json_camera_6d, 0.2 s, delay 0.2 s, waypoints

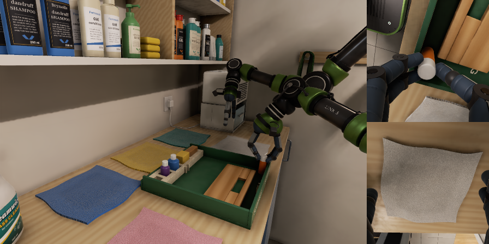R 211 -15 1014, -2 96 27, 37 -25 90, 126, tips 0 -75 146, 12 74 147, -12 74 147. L 273 118 742, -3 96 27, -97 -9 24, 13, tips 0 16 145, 12 -14 147, -12 -13 146. Base. Camera 386, 2 -96 -27
{"right": {"position": [0.211, -0.015, 1.014], "rotation": [-0.928, -0.119, 0.352, 0.371, -0.246, 0.895], "gripper": 0.126, "thumb": [0.000, -0.075, 0.146], "index": [0.012, 0.074, 0.147], "middle": [-0.012, 0.074, 0.147]}, "left": {"position": [0.273, 0.118, 0.742], "rotation": [-0.254, 0.258, -0.932, -0.967, -0.093, 0.238], "gripper": 0.013, "thumb": [0.000, 0.016, 0.145], "index": [0.012, -0.014, 0.147], "middle": [-0.012, -0.013, 0.146]}, "base": [0.000, 0.000, 0.000]}

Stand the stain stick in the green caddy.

{"right": {"position": [0.210, -0.015, 1.014], "rotation": [-0.932, -0.124, 0.340, 0.361, -0.249, 0.899], "gripper": 0.126, "thumb": [0.000, -0.075, 0.146], "index": [0.012, 0.074, 0.147], "middle": [-0.012, 0.074, 0.147]}, "left": {"position": [0.229, 0.092, 0.714], "rotation": [-0.264, 0.258, -0.929, -0.964, -0.102, 0.246], "gripper": 0.000, "thumb": [0.000, 0.010, 0.143], "index": [0.012, -0.007, 0.145], "middle": [-0.012, -0.008, 0.144]}, "base": [0.000, 0.000, 0.000]}
